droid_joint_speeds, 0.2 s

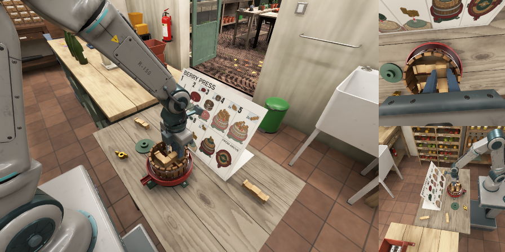R joints -24 19 -21 128 12 34 -7, 440 33 118, 0 0 -100, 0 -100 0, 21. Torso joints 552. Base. Camera 222 -280 582, 49 56 -67, 76 -65 0

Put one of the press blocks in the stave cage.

[0.03, 0.05, 0.03, 0.02, 0.04, -0.06, -0.03, 1.00, 0.000, 0.000, 0.000, 0.00]
